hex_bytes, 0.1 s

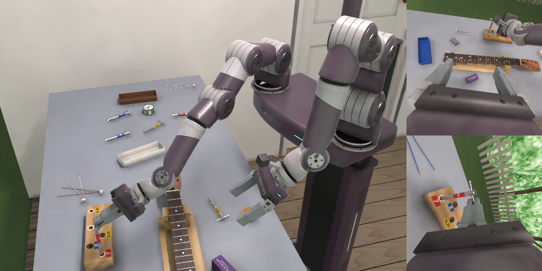R -307 892 882, -84 44 -33, -47 -88 1, 3. L 83 756 801, -76 64 -8, -10 0 99, 94. Camera 1039, -1 56 83, 100 1 0

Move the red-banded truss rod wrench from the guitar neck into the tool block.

7FC7E0813800800800FFF800800800800800800000
